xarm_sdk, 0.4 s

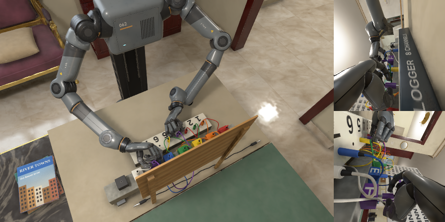R 676 -185 999, 92 13 -36, 2 92 38, 8, tips 18 29 108, 25 63 109, 6 44 73, -13 41 66. L 575 -12 922, 93 -1 -37, -16 88 -44, 7, tips 17 -30 108, 25 -63 109, 6 -44 73, -13 -41 64. Base. Camera 931 -297 1896, -44 26 -86, 47 88 3
right.set_servo_cartesian([675.5, -185.1, 999.1, 133.5, 58.3, 136.7])
right.set_gripper_position(69)
right.move_thumb(17.5, 29.4, 107.6)
right.move_index(25.4, 63.2, 108.8)
right.move_middle(5.6, 44.3, 73.2)
right.move_ring(-13.2, 40.6, 65.8)
left.set_servo_cartesian([575.2, -12.2, 922.1, -129.7, 55.1, -124.9])
left.set_gripper_position(64)
left.move_thumb(17.3, -29.7, 107.6)
left.move_index(25.4, -63.1, 108.8)
left.move_middle(5.6, -43.8, 72.7)
left.move_ring(-13.2, -41.0, 64.3)
base.move(0.0, 0.0, 0.0)

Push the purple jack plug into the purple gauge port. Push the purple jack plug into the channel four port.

right.set_servo_cartesian([678.5, -186.0, 1018.6, 144.4, 58.8, 148.7])
right.set_gripper_position(27)
right.move_thumb(17.1, 33.1, 107.6)
right.move_index(24.5, 59.1, 109.2)
right.move_middle(5.6, 44.3, 75.3)
right.move_ring(-13.2, 40.5, 66.5)
left.set_servo_cartesian([578.3, -11.5, 939.4, -140.5, 58.1, -137.1])
left.set_gripper_position(26)
left.move_thumb(17.3, -32.9, 107.9)
left.move_index(24.5, -59.2, 109.1)
left.move_middle(5.6, -43.4, 75.4)
left.move_ring(-13.2, -39.8, 67.0)
